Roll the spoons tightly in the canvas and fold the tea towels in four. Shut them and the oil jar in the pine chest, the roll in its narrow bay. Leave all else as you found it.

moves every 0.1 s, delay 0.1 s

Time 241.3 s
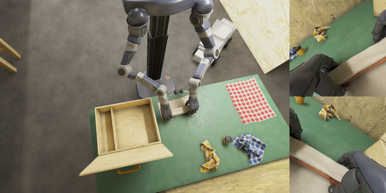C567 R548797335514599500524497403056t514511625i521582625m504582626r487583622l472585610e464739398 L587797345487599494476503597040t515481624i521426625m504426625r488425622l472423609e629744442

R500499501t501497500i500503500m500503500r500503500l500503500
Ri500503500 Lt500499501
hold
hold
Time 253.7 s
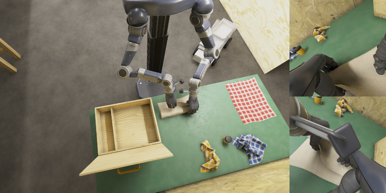C567 R557787361516596523524519405085t515496625i521597626m504597626r487597622l472598606e466736394 L587797345487599494476503597040t515481624i521426626m504426625r488425622l472423609e629744442

R498503504
R499502504498500500500
hold
hold
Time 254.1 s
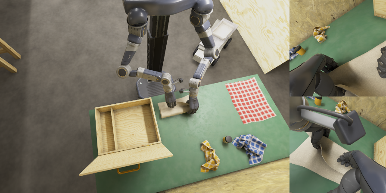C567 R557789362516597519524515404085t515496625i521597626m504597626r487597622l472598606e464738397 L587797345487599494476503597040t515481624i521426626m504426625r488425622l472423609e629744442

hold
R499497499499500500500t500507500i500492500m500492500r500492500l500496502
R499494498t500511500i500489500m500489500r500489500l500493503
R498491496498500500500t500510500i500489500m500488500r500489500l500492503e498494495
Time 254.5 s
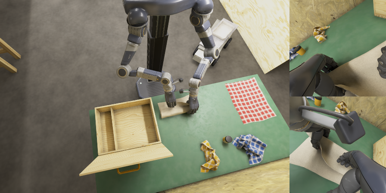C567 R557788362516597518524514404073t515502625i521590626m504590626r487590622l472594607e464738396 L587797345487599494476503597040t515481624i521426626m504426625r488425622l472423609e629744442

R498490494497500500500t500509500i500496500m500495500r500496500l500491502
R497491492497500500500t500503500i500496500m500496500r500496500
R497493491497500500500t500502500
R496495489497500500500t500499500i500500499m500499500
